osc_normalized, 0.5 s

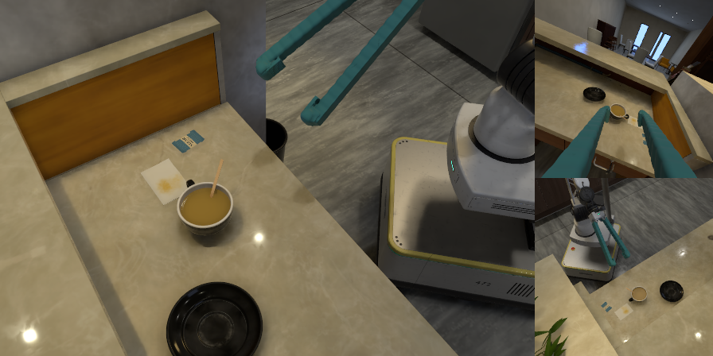R 635 446 1043, 61 57 -55, 77 -58 26, 91. Camera 557 1057 1570, 12 -61 -78, -98 -19 0

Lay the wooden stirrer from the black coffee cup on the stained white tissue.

[0.372, 0.112, -0.329, -0.033, 0.253, 0.368, 0.52]
